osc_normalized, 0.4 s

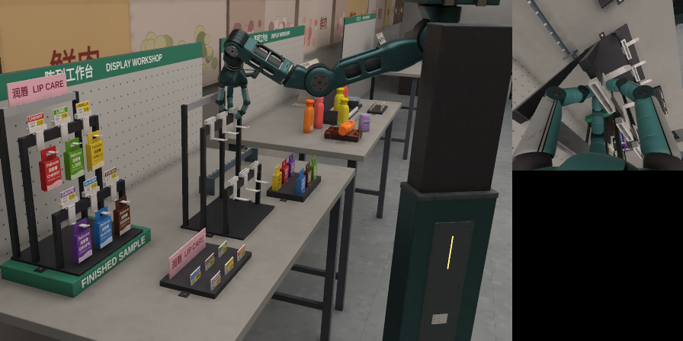R 293 550 324, 5 3 -100, -100 2 -5, 12, tips 0 -10 148, 20 12 153, -8 5 148. Base. Camera -1390 772 700, 93 -17 -32, -17 -98 3

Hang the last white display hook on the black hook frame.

[0.000, 0.000, 0.000, 0.000, 0.000, 0.000, 0.77, 0.000, -0.022, 0.005, 0.109, 0.067, 0.045, -0.034, 0.021, 0.013, 0.000, 0.000, 0.000]
